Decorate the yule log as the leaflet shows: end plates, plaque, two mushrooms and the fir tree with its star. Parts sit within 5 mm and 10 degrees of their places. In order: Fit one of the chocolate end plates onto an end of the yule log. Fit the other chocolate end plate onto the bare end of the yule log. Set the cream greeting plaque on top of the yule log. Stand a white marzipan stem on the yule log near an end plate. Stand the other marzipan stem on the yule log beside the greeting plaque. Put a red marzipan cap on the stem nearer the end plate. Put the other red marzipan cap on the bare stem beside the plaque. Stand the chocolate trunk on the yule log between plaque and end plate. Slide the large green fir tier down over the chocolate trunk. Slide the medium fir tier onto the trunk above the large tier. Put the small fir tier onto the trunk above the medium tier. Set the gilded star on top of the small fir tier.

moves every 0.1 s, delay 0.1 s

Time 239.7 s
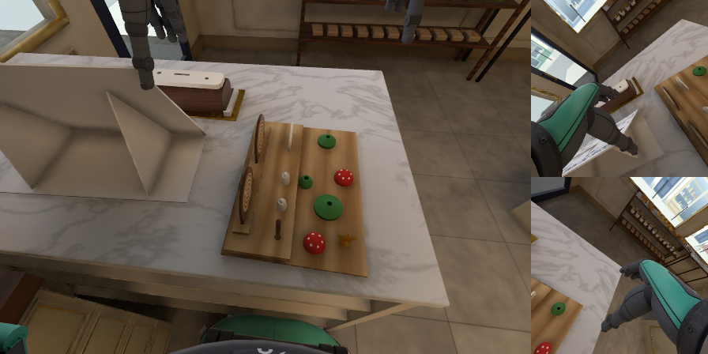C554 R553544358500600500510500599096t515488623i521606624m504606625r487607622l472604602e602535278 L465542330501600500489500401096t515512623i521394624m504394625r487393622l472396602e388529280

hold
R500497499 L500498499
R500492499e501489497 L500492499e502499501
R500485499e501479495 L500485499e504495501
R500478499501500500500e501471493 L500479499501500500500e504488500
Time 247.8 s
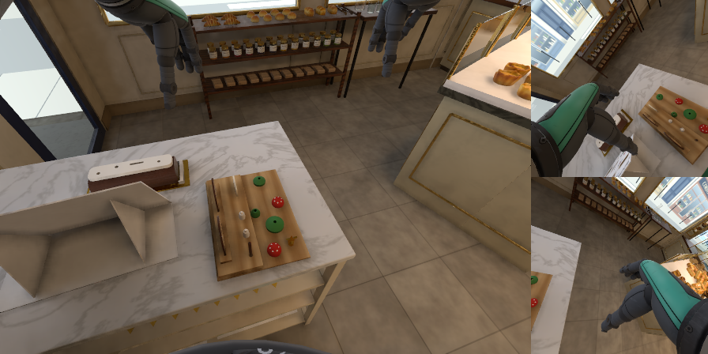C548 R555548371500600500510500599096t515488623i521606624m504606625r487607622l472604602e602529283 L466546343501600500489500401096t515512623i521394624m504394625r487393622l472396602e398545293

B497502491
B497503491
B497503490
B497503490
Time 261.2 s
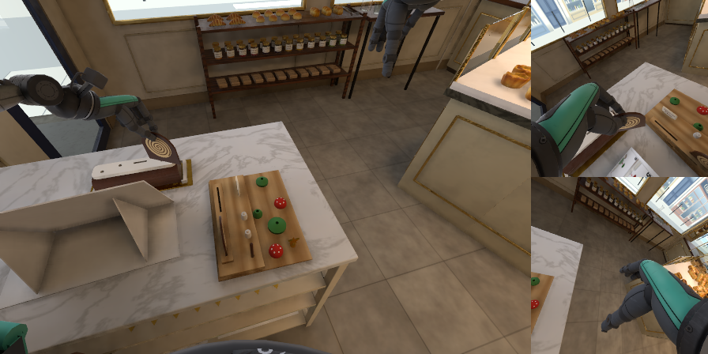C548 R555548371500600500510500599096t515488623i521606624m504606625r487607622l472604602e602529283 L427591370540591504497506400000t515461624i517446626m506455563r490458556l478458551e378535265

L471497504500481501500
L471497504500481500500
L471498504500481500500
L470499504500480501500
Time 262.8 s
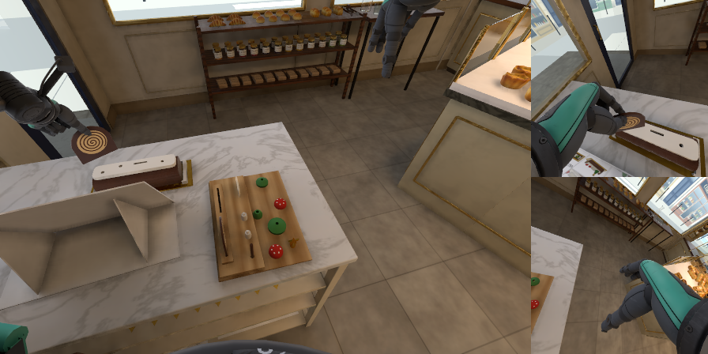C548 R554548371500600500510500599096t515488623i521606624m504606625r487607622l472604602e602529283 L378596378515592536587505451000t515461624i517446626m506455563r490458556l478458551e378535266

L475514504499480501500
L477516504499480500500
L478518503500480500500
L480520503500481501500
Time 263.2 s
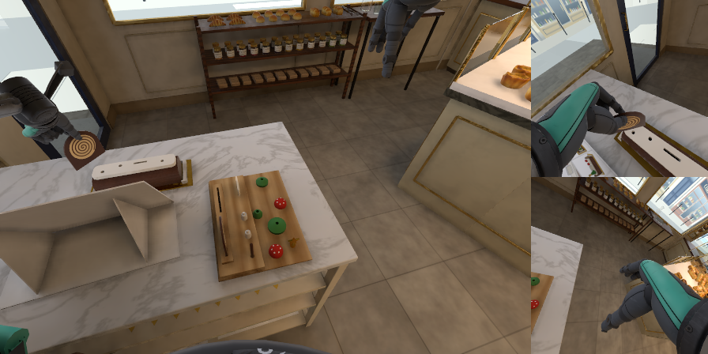C548 R555548371500600500510500599096t515488623i521606624m504606625r487607622l472604602e602529283 L369602379505593537597504477000t516461624i517446626m506455563r490457556l478458551e381536273

L482523503500481501500
L485525503500480501500
L488526503500480501500
L491526502499481501500e524511529
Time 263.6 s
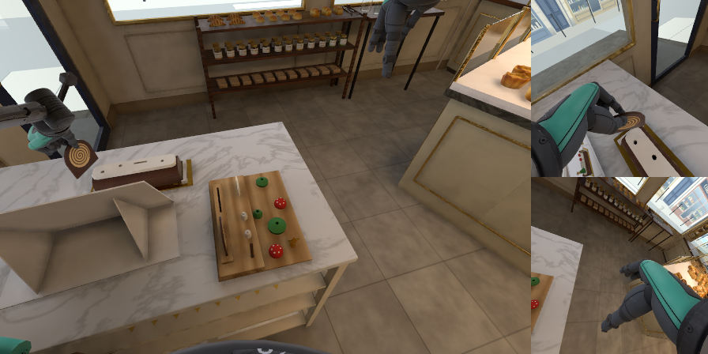C548 R555548371500600500510500599096t515488623i521606624m504606625r487607622l472604602e602529283 L362613380494593537600505504000t516461624i517446626m506455563r490457556l478458551e388540283

L494526502499482500500
L496524502500483500500
L499522501500486500500
L500517500500490501500
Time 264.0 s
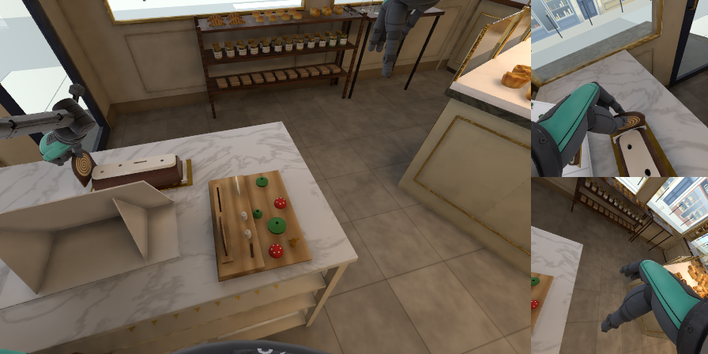C548 R555548371500600500510500599096t515488623i521606624m504606625r487607622l472604602e602529283 L360623381486593534596505527000t516461624i517446626m506455563r490457556l478458551e398546293

L500510499
L500503499500498500500
hold
hold
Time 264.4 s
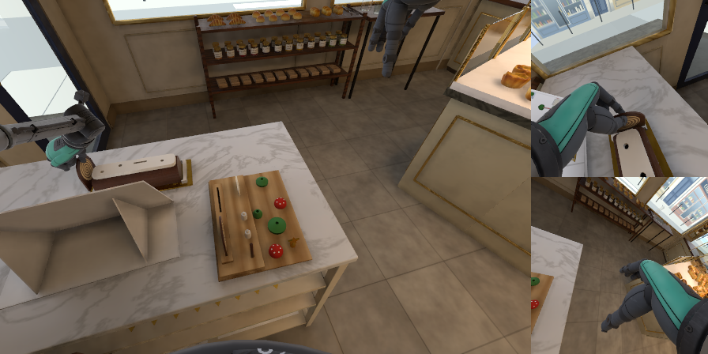C548 R555548371500600500510500599096t515488623i521606624m504606625r487607622l472604602e602529283 L360626380484593533595505532000t516461624i517446626m506455563r490457556l478458551e401548295

hold
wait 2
L500499501
L500498501
hold
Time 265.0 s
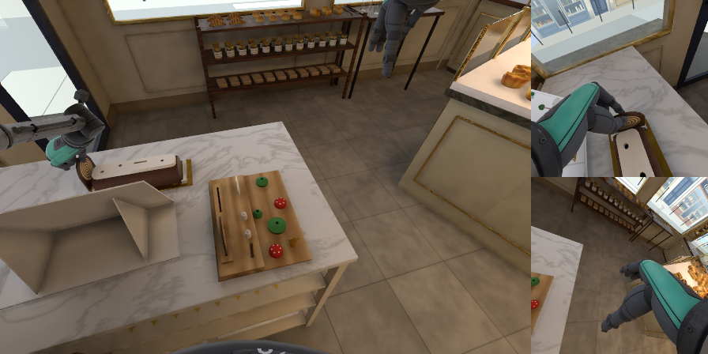C548 R555548371500600500510500599096t515488623i521606624m504606625r487607622l472604602e602529283 L360626381484593533595505531000t516461624i517446626m506455563r490457556l478458551e402548295

hold
hold
L501502499500499499500
L501505498500498498500
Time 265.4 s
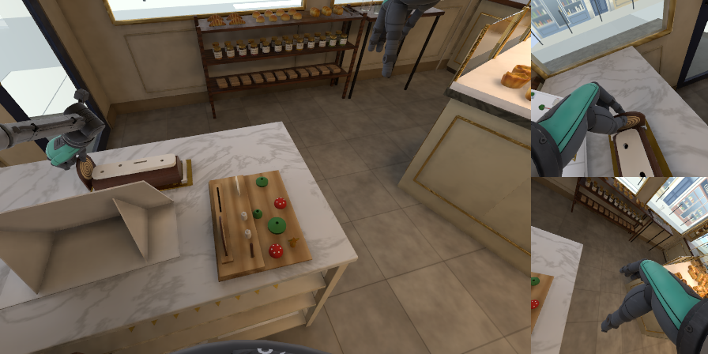C548 R555548371500600500510500599096t515488623i521606624m504606625r487607622l472604602e602529283 L360626381485593533595504532000t516461624i517446626m506455563r490457556l478458551e402548295

L501507498500497497500
L501506498500497497500
hold
hold
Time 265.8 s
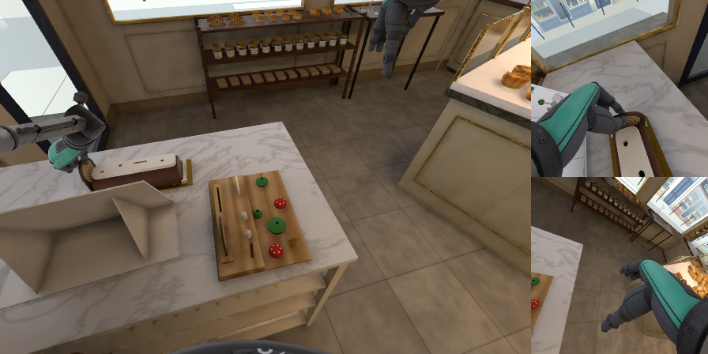C548 R555548371500600500510500599096t515488623i521606624m504606625r487607622l472604602e602529283 L360628380487594532594501535000t516461624i517446626m506455563r490457556l478458551e403550296

hold
L501500500
L502500500499500500500
L503501500
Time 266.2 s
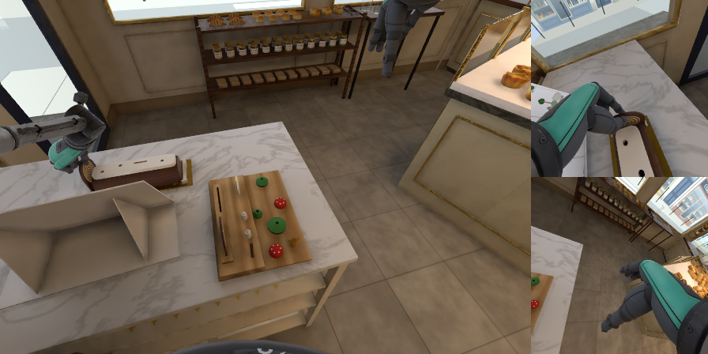C548 R555548371500600500510500599096t515488623i521606624m504606625r487607622l472604602e602529283 L361629380487594532594501535000t516461624i517446626m506455563r490457556l478458551e403550296

hold
L501501500
L500502500
L500503500
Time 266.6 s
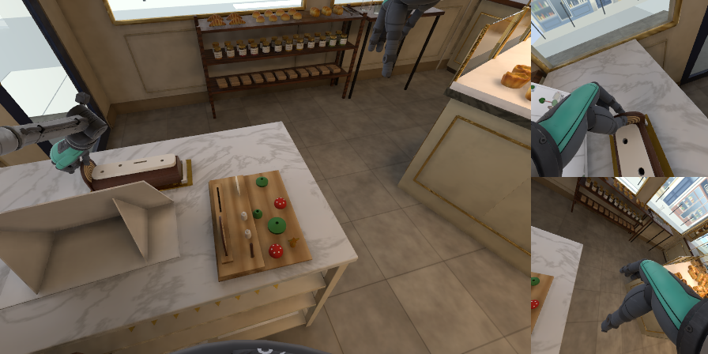C548 R555548371500600500510500599096t515488623i521606624m504606625r487607622l472604602e602529283 L361629380487594531594501535000t516461624i517446626m506455563r490457556l478458551e404550297

L500503500
L500502500
L499501502
L499502502
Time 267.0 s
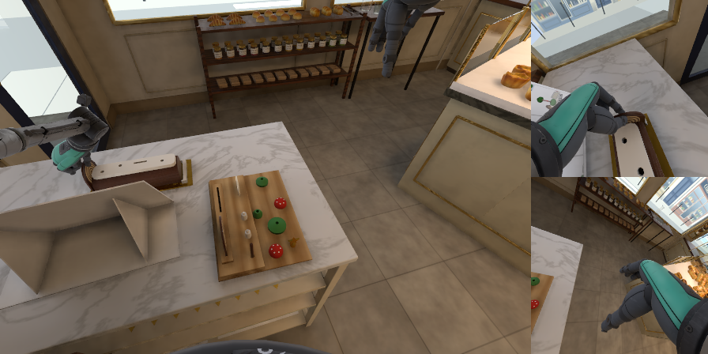C548 R555548371500600500510500599096t515488623i521606624m504606625r487607622l472604602e602529283 L361630380487594531594501535000t516461624i517446626m506455563r490457556l478458551e405552297

L500503501501500500500
L501504498502500501500
L501505496503500502500
L502505495504500502500
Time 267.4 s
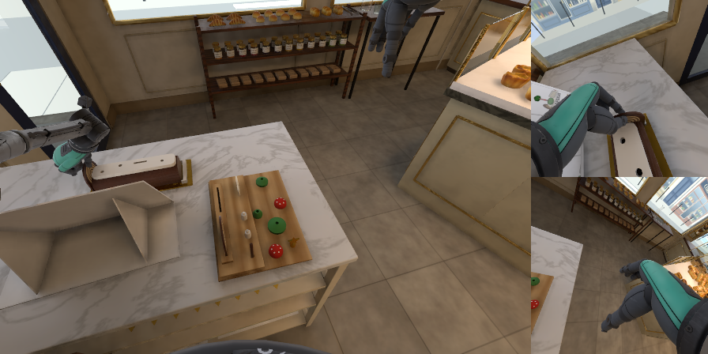C548 R555548371500600500510500599096t515488623i521606624m504606625r487607622l472604602e602529283 L361632380486593533594502535000t516461624i517446626m506455563r490457556l478458551e405552297

L502504495504500502500
L502503496503500502500
hold
L500501499
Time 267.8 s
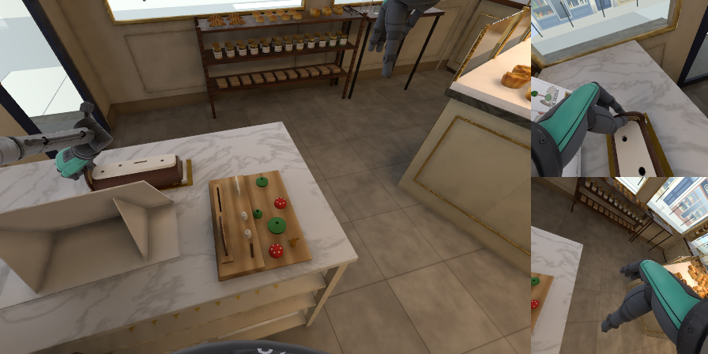C548 R555548371500600500510500599096t515488623i521606624m504606625r487607622l472604602e602529283 L362633379483591537593503535000t516461624i517446626m506455563r490457556l478458551e402552295

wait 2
Lt502489496i501512496
Lt501495498i501506498
Lt500501500i501500500
Li500499500
Lt501501500i500498500
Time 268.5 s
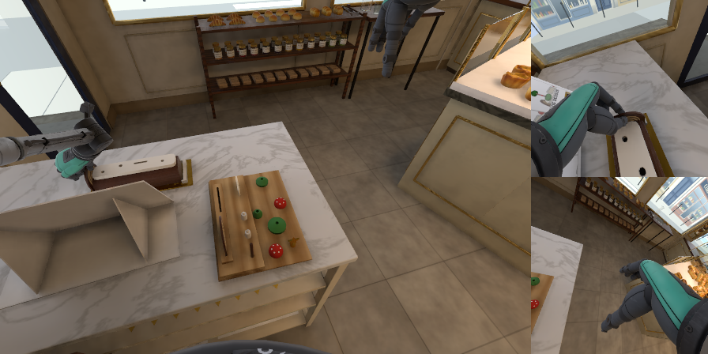C548 R555548371500600500510500599096t515488623i521606624m504606625r487607622l472604602e602529283 L362633379483591537593503535000t516462625i517445626m506455563r490457556l478458551e402552295

Lt500502500i499498500
Lt500504500i500496500
Lt500506500i499494499m500502503r500501502l500501501
Lt499504500m500503505r500502506l501502505
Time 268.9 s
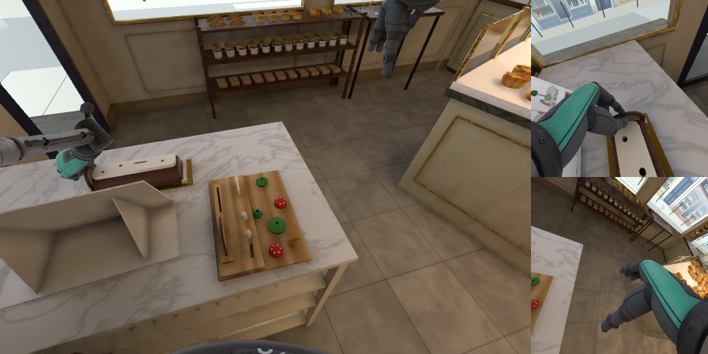C548 R555548371500600500510500599096t515488623i521606624m504606625r487607622l472604602e602529283 L362634379483591537593503535001t516465625i517442626m506455563r490457556l478458551e402552295

Li499497500m500501507r500501504l500501504
Li499499500m500500504r500501503l500501503
Lm500500503r500500502l500500502
L500499500m500500502
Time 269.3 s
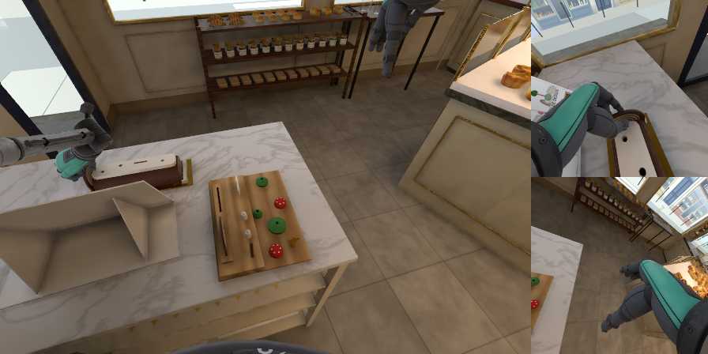C548 R555548371500600500510500599096t515488623i521606624m504606625r487607622l472604602e602529283 L362634379483591537593503535006t515468625i516438626m506457569r490459561l478460556e402552295

L500492500t500501500i500499500m500500502r500500502l501500502
L500482500m500500502r500500502
L506469499497500500500m500500502r500500502l500500502e490479497
L515460498493500499500m500500502r500500502l500500502
